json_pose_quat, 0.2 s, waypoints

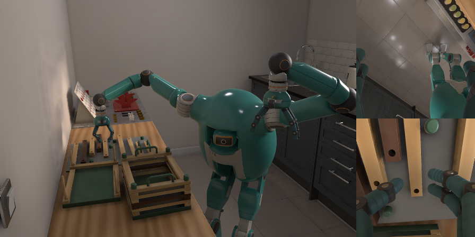R 259 -678 893, -2 2 -100, -72 69 3, 32, tips 0 -25 145, 12 24 147, -12 24 147. L 398 313 1169, 0 0 -100, 0 -100 0, 126, tips 0 75 145, 12 -74 147, -12 -74 147. Base. Camera 1425 591 1552, -80 -52 -31, -54 84 -2
{"right": {"position": [0.259, -0.678, 0.893], "rotation": [0.004, 0.394, -0.919, -0.013], "gripper": 0.032, "thumb": [0.000, -0.025, 0.145], "index": [0.012, 0.024, 0.147], "middle": [-0.012, 0.024, 0.147]}, "left": {"position": [0.398, 0.313, 1.169], "rotation": [0.001, 1.000, 0.000, 0.001], "gripper": 0.126, "thumb": [0.000, 0.075, 0.145], "index": [0.012, -0.074, 0.147], "middle": [-0.012, -0.074, 0.147]}, "base": [0.000, 0.000, 0.000]}

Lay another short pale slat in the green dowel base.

{"right": {"position": [0.258, -0.678, 0.892], "rotation": [0.005, 0.399, -0.917, -0.014]}, "left": {"position": [0.399, 0.313, 1.169]}}
